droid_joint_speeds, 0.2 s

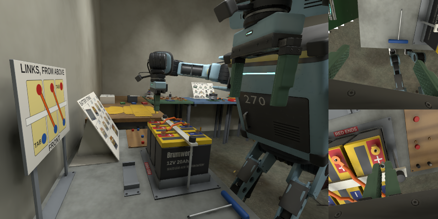R joints 126 56 -95 112 95 -91 66, 470 -275 224, -1 0 -100, -17 -99 1, 8. L joints 139 40 -94 105 109 -96 46, 471 177 334, -1 0 -100, -34 -94 0, 110. Torso joints 396. Base. Camera 751 364 352, -44 -88 -19, -90 44 5

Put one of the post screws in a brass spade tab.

[-0.06, -0.18, 0.00, -0.20, -0.04, 0.04, -0.03, 1.00, 0.00, 0.00, 0.00, 0.00, 0.00, 0.00, 0.00, 0.00, -0.001, 0.000, 0.000, 0.00]
